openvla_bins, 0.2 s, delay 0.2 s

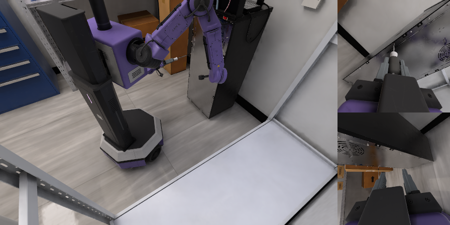R 296 -251 1003, 24 -31 92, 41 89 19, 47. L 17 -437 1367, 86 -39 32, 36 3 -93, 29. Base. Camera 1312, -3 -65 -76

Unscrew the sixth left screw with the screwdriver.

127 127 128 128 128 128 127 128 128 129 193 98 151 53 128 128 128
